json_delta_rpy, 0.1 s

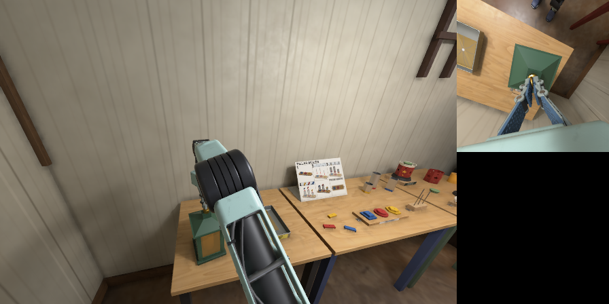R 582 240 292, 0 0 -100, -78 62 0, 5. Base. Camera 13 135 783, 93 0 -37, 0 -100 0

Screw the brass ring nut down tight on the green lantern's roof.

{"arm": {"rotation": {"roll": 0.0, "pitch": 0.0, "yaw": -9.2}, "grip": 0.33}}
